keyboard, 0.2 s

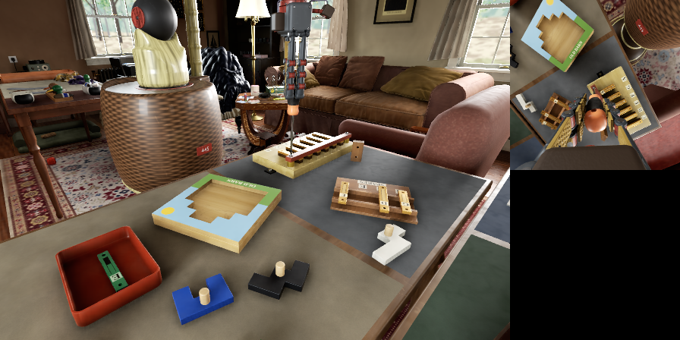R 88 115 706, 1 100 -1, -24 1 97, 34. Camera 348, -1 43 90, 100 1 0

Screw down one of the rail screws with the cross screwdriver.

> d2 r3 w1 e19 x9
